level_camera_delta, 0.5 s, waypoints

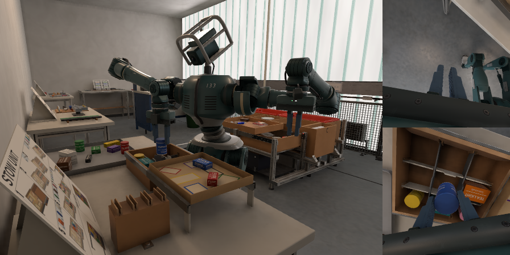R -121 253 923, 1 100 1, 88 0 -48, 43. L 341 184 770, 0 100 0, -82 0 57, 12. Base. Camera 1169, 0 21 98, 100 1 0

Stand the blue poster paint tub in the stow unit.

R501565501500498500494 L500500501 B500500500
